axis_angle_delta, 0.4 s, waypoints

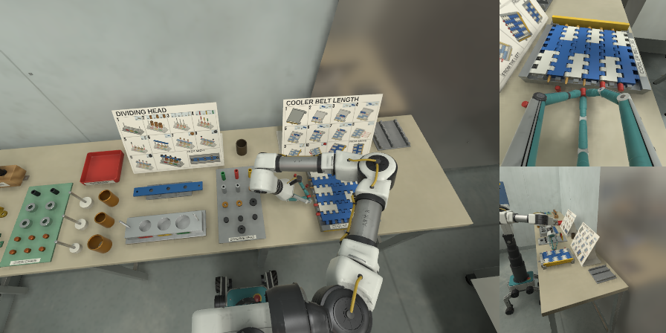R 443 -293 27, 3 -70 -71, -91 27 -31, 7, tips 0 -10 199, 11 6 200, -5 4 198. Base. Head -6 60. Camera 68 -13 997, 49 -5 -87, -10 -99 0

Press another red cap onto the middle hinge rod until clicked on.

position: 0.1 -0.9 0.0; rotation: 0.10 -0.71 -0.70 4.2; gripper: 0.0; thumb: 0.0 0.7 -0.2; index: -0.8 -0.9 -0.3; middle: 0.2 -0.1 -0.1
base: 0.0 0.0 0.0
